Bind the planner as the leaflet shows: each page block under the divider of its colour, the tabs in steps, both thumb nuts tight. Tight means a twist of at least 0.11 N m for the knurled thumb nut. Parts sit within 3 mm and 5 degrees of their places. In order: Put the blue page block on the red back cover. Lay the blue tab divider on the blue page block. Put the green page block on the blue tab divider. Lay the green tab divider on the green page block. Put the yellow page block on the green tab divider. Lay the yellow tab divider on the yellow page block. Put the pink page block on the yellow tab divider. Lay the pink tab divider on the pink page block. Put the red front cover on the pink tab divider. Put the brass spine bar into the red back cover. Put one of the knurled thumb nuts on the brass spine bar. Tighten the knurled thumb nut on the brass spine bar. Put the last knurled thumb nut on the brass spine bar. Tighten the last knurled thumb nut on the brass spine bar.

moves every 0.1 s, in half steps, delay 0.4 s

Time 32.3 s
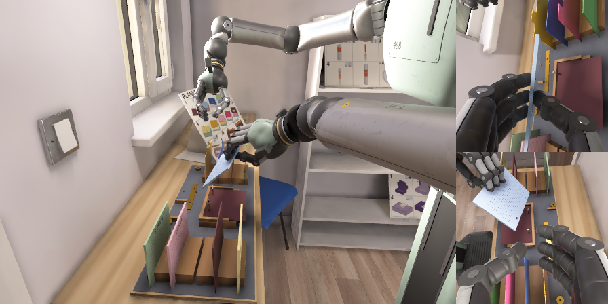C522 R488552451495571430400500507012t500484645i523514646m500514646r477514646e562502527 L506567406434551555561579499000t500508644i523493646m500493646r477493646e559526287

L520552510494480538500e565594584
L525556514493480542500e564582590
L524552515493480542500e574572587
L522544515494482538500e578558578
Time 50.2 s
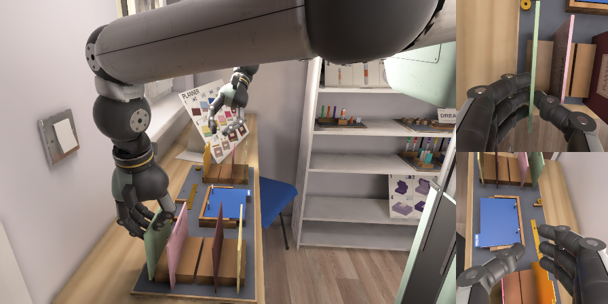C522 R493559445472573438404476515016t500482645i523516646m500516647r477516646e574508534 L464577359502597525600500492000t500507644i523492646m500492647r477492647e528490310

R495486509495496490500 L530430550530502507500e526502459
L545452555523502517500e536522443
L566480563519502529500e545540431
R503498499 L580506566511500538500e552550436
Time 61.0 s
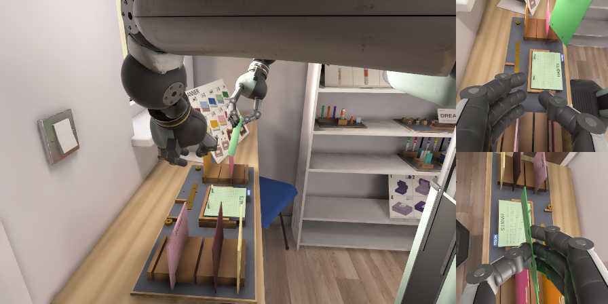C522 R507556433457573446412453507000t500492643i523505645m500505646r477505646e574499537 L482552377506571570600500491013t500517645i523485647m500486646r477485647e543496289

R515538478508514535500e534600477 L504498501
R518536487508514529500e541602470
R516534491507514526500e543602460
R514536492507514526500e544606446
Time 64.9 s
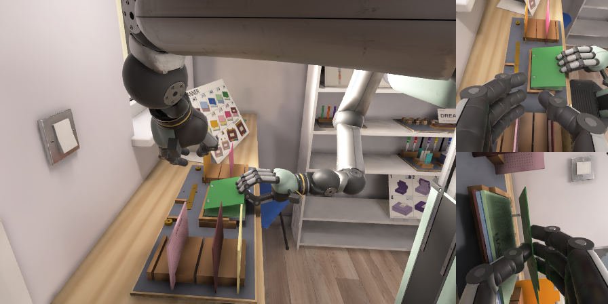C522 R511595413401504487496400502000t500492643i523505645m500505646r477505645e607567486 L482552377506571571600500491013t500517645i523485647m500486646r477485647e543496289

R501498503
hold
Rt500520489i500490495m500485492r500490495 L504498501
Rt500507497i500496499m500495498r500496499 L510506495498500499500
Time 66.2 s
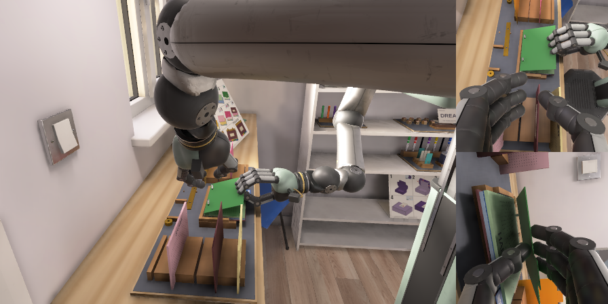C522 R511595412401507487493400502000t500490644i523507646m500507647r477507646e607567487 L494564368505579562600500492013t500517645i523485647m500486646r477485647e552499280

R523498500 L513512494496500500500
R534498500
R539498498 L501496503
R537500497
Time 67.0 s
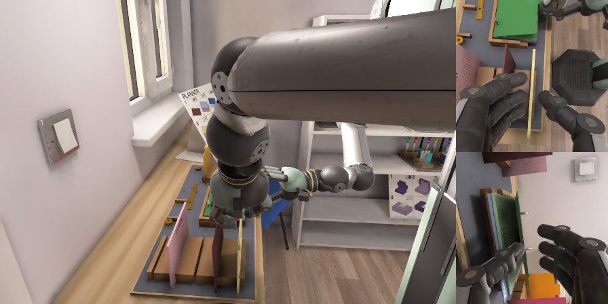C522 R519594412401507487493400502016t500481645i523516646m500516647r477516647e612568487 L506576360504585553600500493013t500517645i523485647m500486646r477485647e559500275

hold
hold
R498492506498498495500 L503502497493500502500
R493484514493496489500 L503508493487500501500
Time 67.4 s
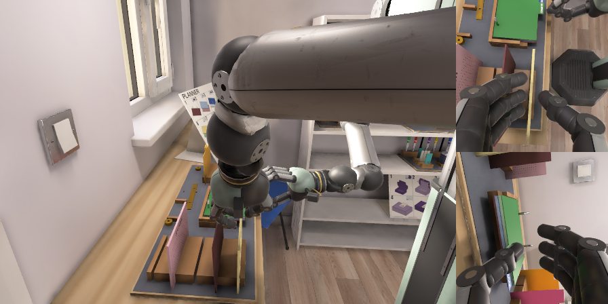C522 R522594412401507487493400502016t500481645i523516646m500516647r477516647e613568487 L506576360504585553600500493013t500517645i523485647m500486646r477485647e559500275

R485474524491494479500 L500514487476500502500
R478468530489490472500 L500520483466502504500
R471458536485488467500 L501524481464502504500e464494529
R468452539482486461500 L502526484467500503500e466492528
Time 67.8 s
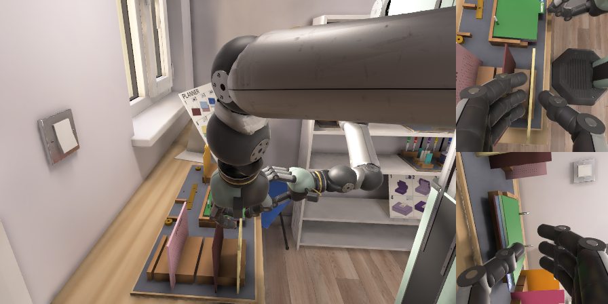C522 R521593412401509486490401503016t500482645i523516646m500516647r477516647e612567490 L506576359504586550600500493013t500517645i523485647m500486646r477485647e558500276

R468452539482486461500 L500524487477500504500e474502524
R471454538484486462500 L503522493487500501500t500498500i500502500r500502500e486506514
R475458531487486467500 L503514497t500495500i500505500m500504501r500505500
R476462530488488470500e443396583 L503506499497500501500t500495500i500505500r500506500
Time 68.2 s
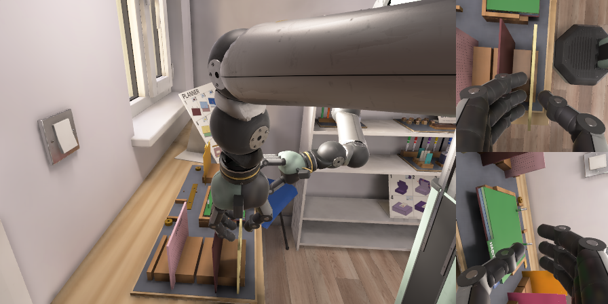C522 R516587419407529478468406512016t500482645i523516646m500516647r477516647e606558507 L506582354503596529600500492013t500517645i523485647m500486646r477485647e551499281

R479468526489488472500e439392567 L502504501t500495500i500505500m500505500r500506500
R475468531488488470500e437392553 Lt500495500i500505500m500506500r500506500
R475470531487488467500e444404537 Lt500495500i500505500m500506500r500506500
R474468535488488463500 Lt500499500i500505500m500506500r500501500
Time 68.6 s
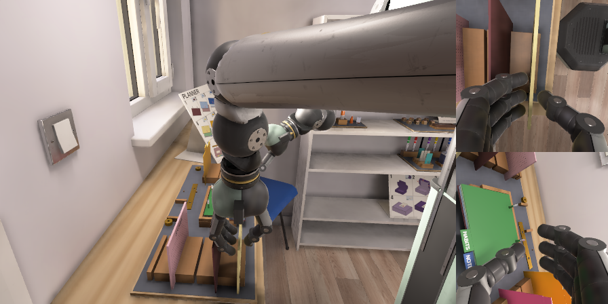C522 R509578426420549465443419517016t500482645i523516646m500516647r477515647e596539527 L505586353502598521600500492010t500514645i523488647m500487647r477488647e549500283

R471462538487486461500 L504496500t500489495i500505497m500505497r500506497
R467458543485486456500 L504490501t500478487i500511494m500510494r500512494
R466458541483486455500 L501478503502500501500t500469479i500515491m500515491r500517491
R464458538482486457500 L502460505504500500500t500470480e500472494
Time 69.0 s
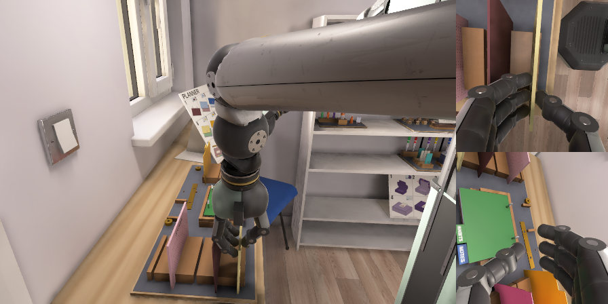C522 R504571433435561455426435519016t500482645i523516646m500516647r477515647e585519535 L505586353501598520600500492001t500511646i523492647m500492648r477493648e549500283

R464456538484486458500 L506438513511500498500t500471481i500516492e504464489
R469458537485486460500 L509420522520500497500r500517492e510468485
R470462534486486463500 L509408533527500497500t500472482
R478468526488490470500 L508404541533500497500
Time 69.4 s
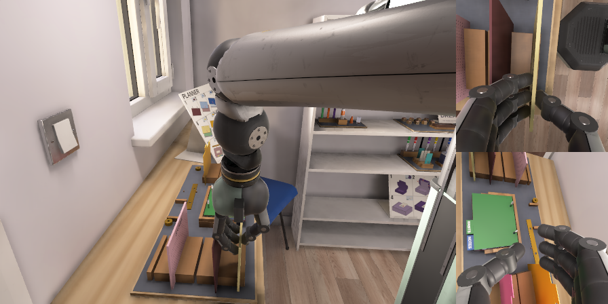C522 R496563442460572443409463517016t500482645i523516646m500516647r477515647e577509536 L505583353501598521600501492000t500509644i523493646m500493646r477494646e549497282

R483476517491494479500 L510408548535502498500
R492486510496496488500 L508422554532502506500
R499494504 L505448562526502516500
L502476569520502527500
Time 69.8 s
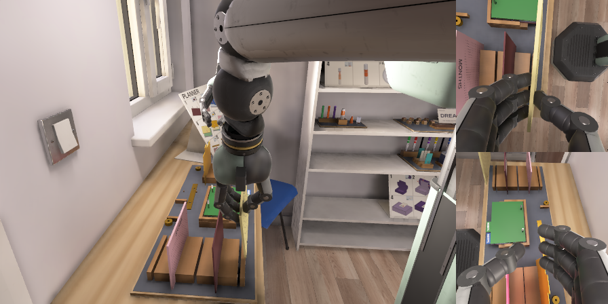C522 R490554449487572432401492510016t500482645i523516646m500516647r477515647e566504530 L506565360502593537600501492000t500508644i523493646m500493646r477494647e554491278

R502498501500500500500 L497502576511500538500
L493518581508500546500
L493526583508500548500
L493528581505500549500
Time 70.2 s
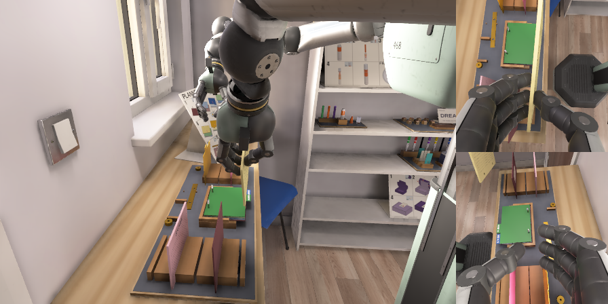C522 R488552451494571430400500508016t500482645i523516646m500516647r477515647e562502528 L507551373496583556599511491000t500508644i523493646m500493646r477494647e557492275

L497530576505498549500
L503534565503494548500
L510538553501490548500
L516540538499488542500
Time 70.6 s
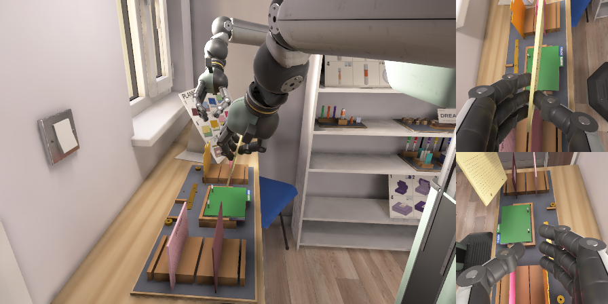C522 R488552451494571430400500508016t500482645i523516646m500516647r477515647e562502528 L504555390470574560590543492000t500508644i523493646m500493646r477493647e554501279

L518538520497486535500e544600519
L517534511498486529500e556604523
L517534506498488527500e556600534
L517538506496486528500e558606550
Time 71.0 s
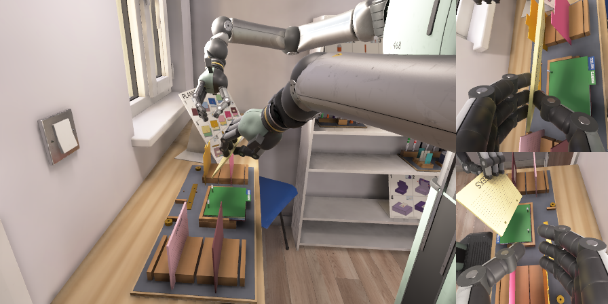C522 R488552451494571430400500508016t500482645i523516646m500516647r477515647e562502528 L504562404445559559571571496000t500508644i523493646m500493646r477493647e555517284

L515540506495484530500t500473483m500516492r500518490e565608565
L517542506494484532500e570598571
L522550510495482537500e569592579
L525556514495480541500e563580588
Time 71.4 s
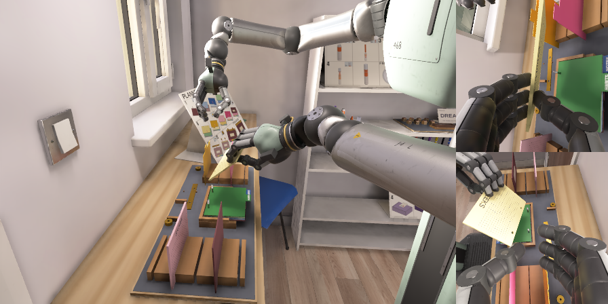C522 R488552451494571430400500508016t500482645i523516646m500516647r477515647e562502528 L507570407429547552555584500000t500508644i523493646m500493646r477493647e567539291

L527556514493478542500e556566589
L525548514493480540500e555550582
L521538512495486530500e550538566
L514526507497490520500e539524544
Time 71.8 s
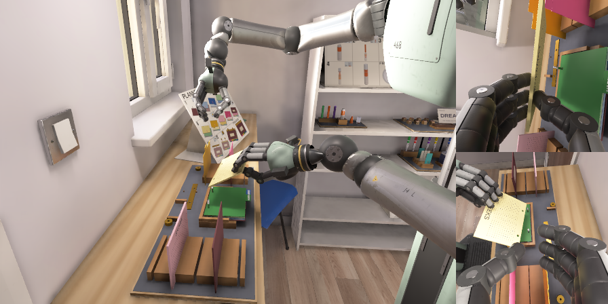C522 R488552452494571430400500508016t500482645i523516646m500516647r477515647e562503528 L510579409414529542533594501000t500508644i523493646m500493646r477494646e581558307

L508512501e521512525
hold
L501500498
hold
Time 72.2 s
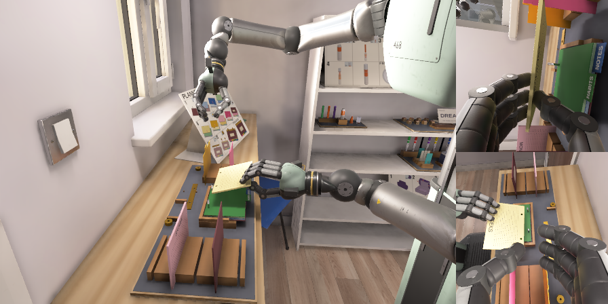C522 R488552452494571429400500508016t500482645i523516646m500516647r477515647e562502527 L514588411405508530508600500000t500508644i523493646m500493646r477494646e591566321

L503498499499500502500
hold
hold
R504498495
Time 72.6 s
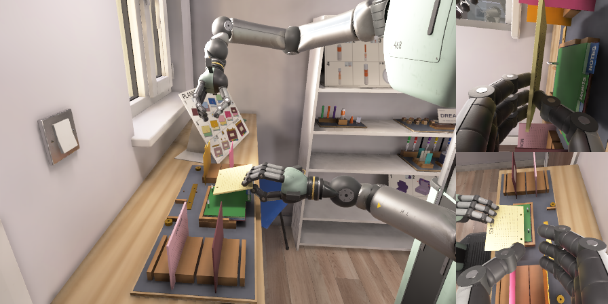C522 R488552452494571429400500508016t500482645i523516646m500516647r477515647e562502527 L515589411404506529506600499000t500508644i523493646m500493646r477494646e592566321

hold
hold
hold
L498500493502500501500
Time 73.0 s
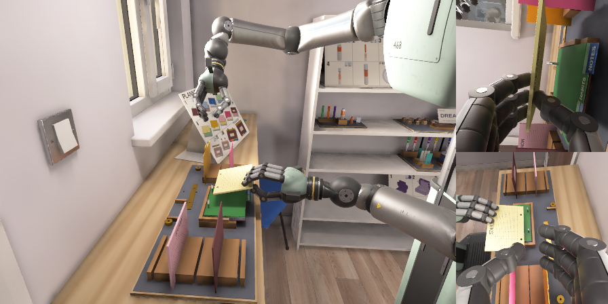C522 R488552451494571429400500508016t500482645i523516646m500516647r477515647e562502527 L515589412404505529505600499000t500508644i523493646m500493646r477494646e592566321

L494502487
L489506479
L486508474501500503500
L485508471
L483508472
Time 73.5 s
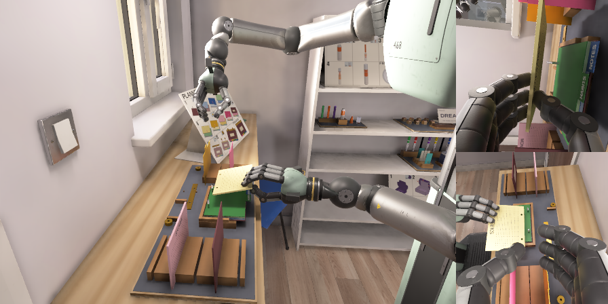C522 R488552451494571429400500508016t500482645i523516646m500516647r477515647e562502527 L514590410404505529505600500000t500508644i523493646m500493646r477494646e592566321

L487506478502500501500
L493504485
L496504492501500498500t500473484i500517491
L500504496500500496500
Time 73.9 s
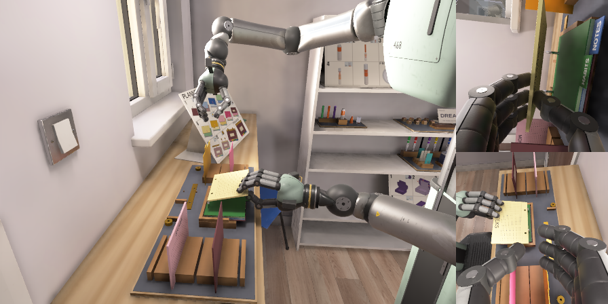C522 R488552451494571429400500508016t500482645i523516646m500516647r477515647e562502527 L511592405404504529504600500000t500508644i523493646m500493646r477494646e591565317

L501504498500500496500
L503502499500500494500
L503502499500500494500
L501502498500500494500
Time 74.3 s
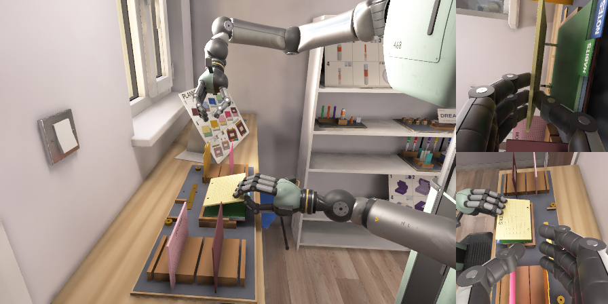C522 R488552451494571429400500508016t500482645i523516646m500516647r477515647e562502528 L509593403404505529506600500000t500508644i523493646m500493646r477494646e591564315

hold
hold
hold
hold
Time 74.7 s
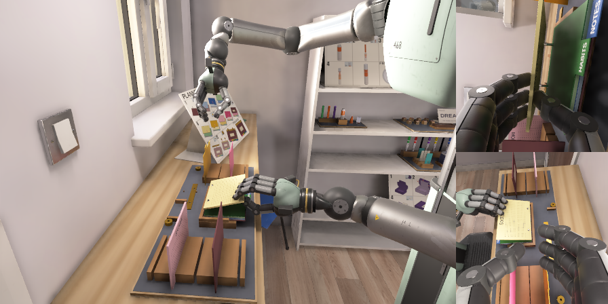C522 R488552451494571429400500508016t500482645i523516646m500516647r477515647e562502527 L509594403405510529510599500000t500508644i523493646m500493646r477494646e591564314

L501498498
L500500496
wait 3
R500510506502500501500 Lt500486493i500509496m500508496r500510496
R496524518506500500500e494484500 Lt500501500i500501500m500501500r500501500
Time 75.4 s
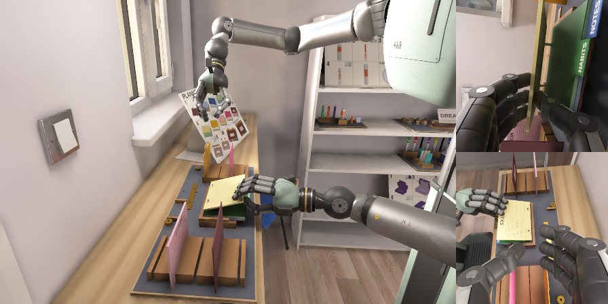C522 R488552451494571429400500508016t500482645i523516646m500516647r477515647e562502527 L509594403405510529511599500000t500508644i523493646m500493646r477494646e591564314

R492546533513500499500e489480496 L501496498i500499500m500499500r500499500
R489560547520500499500e485490490
R489570552522500498500 L501496498t500500499i500499499m500499499r500499499
R488566549522500500500 Li500499499m500499499r500499499
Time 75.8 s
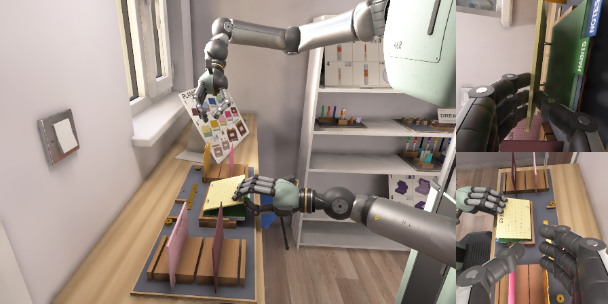C522 R488555453494572431400500508016t500482645i523516646m500516647r477515647e562501528 L509594403405510529511599501000t500509644i523492646m500493646r477493647e591564314

R492552538517500500500 L501496498t500504500i500495500m500495500r500495500
R497534525511500500500 L503496499t500506500i500494500m500494500r500494500
R500516511506500500500 L510494497500500500500t500507501i500496500m500496500
L516496497t500504501i500498500m500498500
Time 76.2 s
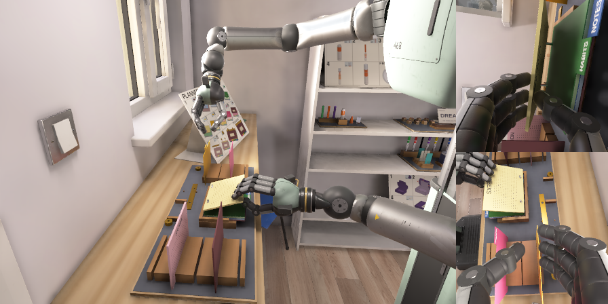C522 R485569465496582442400500508016t500482645i523516646m500516647r477515647e559500525 L509594403405510529511599500002t500511644i523491646m500491646r477491647e590564314

L525498496r500499500
L534498496
L540498496e511500498
L538498495
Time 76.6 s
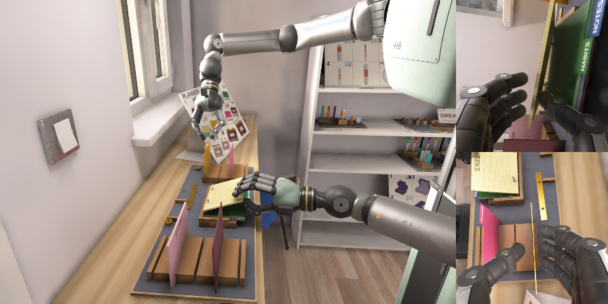C522 R484574468496584447400500508016t500482645i523516646m500516647r477515647e558501524 L510593402405510529511599500013t500517644i523486646m500486646r477486647e591564313

L529498496t500499500
L518500496e522504500
L510500497t500499500
L504498500
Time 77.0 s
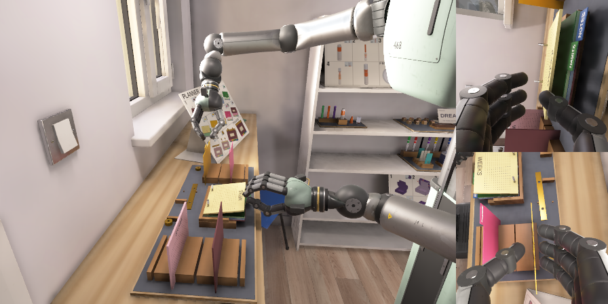C522 R484574468496584447400500508016t500482645i523516646m500516647r477515647e558501524 L518593402405510529511599500014t500518645i523486646m500486646r477486647e594564312

hold
hold
R501504496506500500500 L496492494500500494500
R502510494515500499500 L489484489503504486500
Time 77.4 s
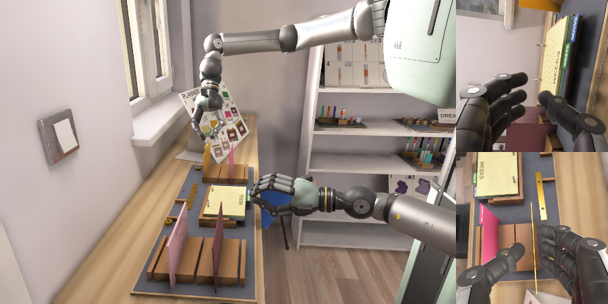C522 R484574468496584447400500508016t500482645i523516646m500516647r477515647e558501524 L520593402405510529511599500013t500517645i523486646m500486646r477486647e597564312

R502518490525500496500e477488476 L478474483507508477500
R502526488533502497500e466476472 L470464478508510467500
R501532485535502498500e461472466 L463454473511514459500
R502534488533500497500e463478461 L463452473512516456500
R503526493522500498500e473488469 L466454477508514460500
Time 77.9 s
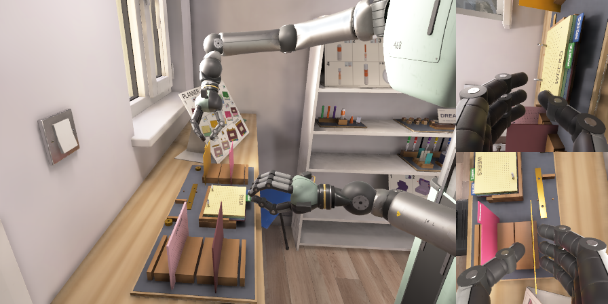C522 R484576468496588453400500508016t500482645i523516646m500516647r477515647e555500522 L518591401406517531518598502013t500516645i523486646m500486646r477486647e595561307

R501518496511500500500 L473462481506512466500
R504514501506500500500t500501501i500499501m500498500r500497500 L476466485507512469500e440400437
R504508501t500504501i500496501m500495500r500494500 L476468485507512469500e434392448
R503506499t500505500i500496500 L475472480506510468500e437400464
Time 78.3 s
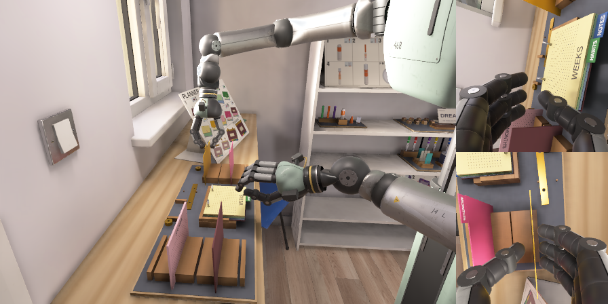C522 R484584466498597475400500508016t500482645i523516646m500516647r477515647e548495515 L510582396418540541547588506013t500516645i523486646m500486646r477486647e583546290

R503506499t500506500i500494500m500495500r500494500 L474472478506510466500e444410477
Rt500506500i500494500m500495500r500494500 L467466475508512460500e448418489
Rt500506500i500495500m500495500r500494500 L460460470509516454500
Rt500506500i500494500m500495500 L458458469507516452500
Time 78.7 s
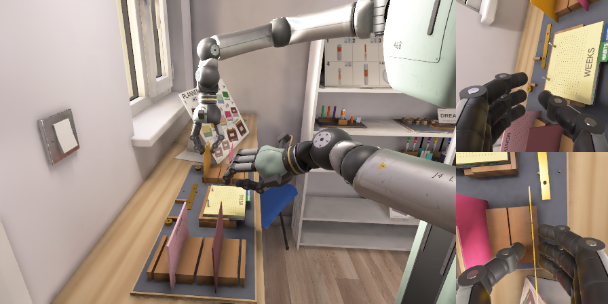C522 R484586466498598479400500508012t500484645i523514647m500513647r477512647e548496514 L504575392432555549565575507013t500516645i523486646m500486646r477486647e570526279

R504494501t500505498i500497499m500497499r500496499 L455454471508514450500
R502484501t500516491i500492496m500492496r500490495 L457454473508514450500
R503468499t500526483i500486492m500487493r500484491 L457452473510516450500
R502446494491500501500t500529480i500484491m500485492r500482490e505466510 L460456476510514455500
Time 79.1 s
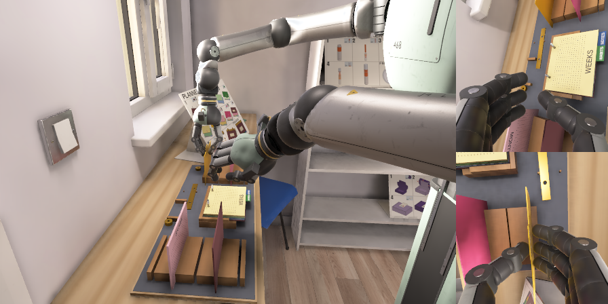C522 R484587466498598479400500508000t500490645i523508647m500508647r477506647e548496514 L496567386455568558585553504013t500516645i523486646m500486646r477486647e561511277

R501424492484500503500i500484492e510460519 L465460480508512460500e439466548
R502408488476500502500t500528482m500485493r500482491e518468526 L475470486507510470500e450466543
R504396482467500503500 L485478490505506481500
R507398477464498506500 L493488495502502490500
